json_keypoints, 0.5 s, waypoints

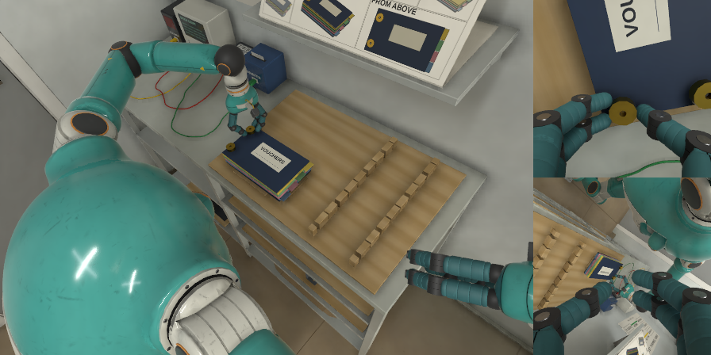R 287 -368 363, -14 79 -60, -65 38 66, 19, tips 0 -19 145, 12 18 146, -12 18 147. L 444 226 74, 1 0 -100, -97 23 -1, 23, tips 0 22 146, 12 -18 146, -12 -18 146. Base. Camera 94 -389 786, 30 51 -81, 72 -67 -16
{"right": {"points": [304.0, -463.2, 435.2, 300.3, -376.1, 350.5, 274.7, -360.9, 376.4], "thumb": [0.0, -18.9, 145.2], "index": [11.5, 17.7, 146.3], "middle": [-11.5, 17.6, 146.8]}, "left": {"points": [442.7, 226.0, 193.8, 422.9, 231.0, 73.6, 464.5, 221.3, 74.0], "thumb": [0.0, 21.9, 145.8], "index": [11.5, -17.8, 145.9], "middle": [-11.5, -18.1, 145.9]}, "base": [0.0, 0.0, 0.000]}

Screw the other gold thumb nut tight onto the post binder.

{"right": {"points": [304.0, -463.5, 435.5, 300.3, -376.3, 350.7, 274.7, -361.1, 376.7], "thumb": [0.0, -19.8, 145.7], "index": [11.5, 17.4, 146.3], "middle": [-11.5, 17.5, 146.8]}, "left": {"points": [443.5, 226.5, 194.2, 430.3, 208.7, 74.3, 457.9, 242.9, 74.2], "thumb": [0.0, 21.9, 144.8], "index": [11.5, -18.5, 145.8], "middle": [-11.5, -19.7, 146.0]}, "base": [0.0, 0.1, 0.000]}
